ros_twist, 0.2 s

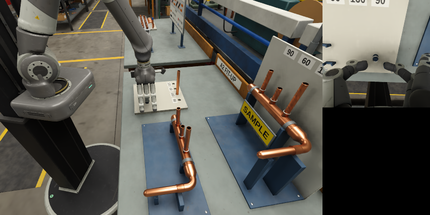R 389 211 47, 0 0 -100, 32 -95 0, 41, tips 0 -34 158, 30 122 160, 0 31 160, -30 125 157. Camera 597 -474 587, -14 74 -66, 98 18 -1

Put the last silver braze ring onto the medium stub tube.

twist: {linear: {x: 0.005, y: -0.004, z: -0.066}, angular: {x: 0.00, y: 0.00, z: 0.00}}
gripper: {position: 0.031}
thumb: {thumb_x: 0.000, thumb_y: 0.032, thumb_z: 0.000}
index: {index_x: 0.000, index_y: -0.006, index_z: 0.006}
middle: {middle_x: 0.000, middle_y: -0.021, middle_z: 0.001}
ring: {ring_x: 0.000, ring_y: 0.000, ring_z: 0.000}
